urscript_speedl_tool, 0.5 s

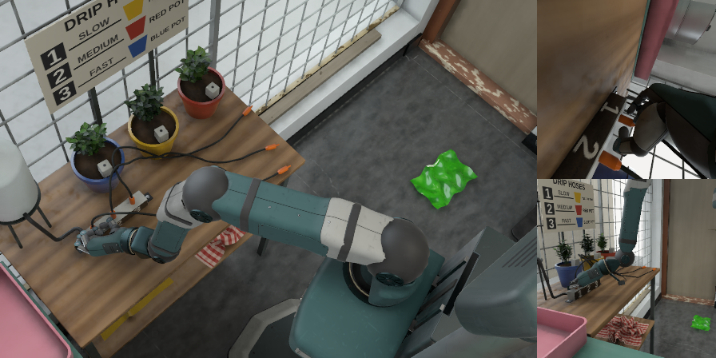R -265 1441 590, -46 49 74, -84 2 -54, 15, tips 15 25 105, 17 70 107, 6 40 72. Camera 1487, 11 88 46, 99 -12 0

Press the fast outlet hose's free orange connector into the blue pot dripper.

speedl(in_tool([0.003, -0.043, -0.135, -0.07, 0.04, -0.02]), a=5)
rq_move(205)
set_thumb([0.002, 0.003, 0.000])
set_index([0.001, -0.002, 0.001])
set_middle([0.000, 0.001, 0.002])
